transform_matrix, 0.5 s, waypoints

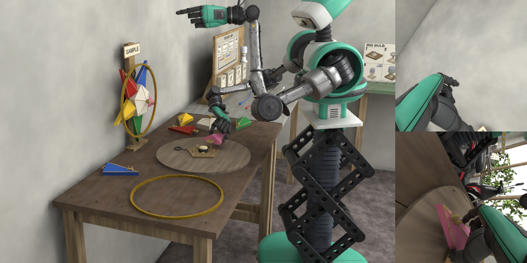R 440 -78 55, 37 46 -81, -79 61 -1, 37, tips 15 12 124, 15 81 125, 6 45 63, -10 43 56, -22 42 51. L 555 158 610, 77 -63 -13, -64 -76 -10, 72, tips 15 12 123, 15 -106 124, 6 -44 74, -10 -40 66, -21 -39 60. Base. Camera 523 1765 720, 0 -95 -33, -100 0 0
right matrix: -0.486 -0.794 0.365 0.440 -0.643 0.608 0.465 -0.078 -0.591 -0.009 -0.807 0.055; gripper: 0.037; thumb: 0.015 0.012 0.124; index: 0.015 0.081 0.125; middle: 0.006 0.045 0.063; ring: -0.010 0.043 0.056; little: -0.022 0.042 0.051
left matrix: 0.040 -0.640 0.767 0.555 -0.161 -0.762 -0.627 0.158 0.986 -0.099 -0.134 0.610; gripper: 0.072; thumb: 0.015 0.012 0.123; index: 0.015 -0.106 0.124; middle: 0.006 -0.044 0.074; ring: -0.010 -0.040 0.066; little: -0.021 -0.039 0.060
base: 0.000 0.000 0.000

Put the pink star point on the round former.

right matrix: -0.496 -0.785 0.372 0.440 -0.635 0.620 0.460 -0.079 -0.592 -0.008 -0.806 0.044; gripper: 0.022; thumb: 0.016 0.024 0.123; index: 0.016 0.070 0.125; middle: 0.006 0.045 0.062; ring: -0.010 0.043 0.055
left matrix: 0.039 -0.640 0.767 0.555 -0.161 -0.762 -0.627 0.158 0.986 -0.099 -0.133 0.610; index: 0.016 -0.106 0.124
